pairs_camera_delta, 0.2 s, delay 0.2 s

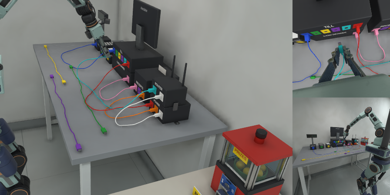R -224 -246 1598, 30 72 63, 52 43 -74, 15. Base. Camera 1547, 8 -89 -46

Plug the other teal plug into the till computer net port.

position x=+37 y=+31 z=-1 rotation rx=-0.9 ry=+5.6 rz=+2.7 grip=-15
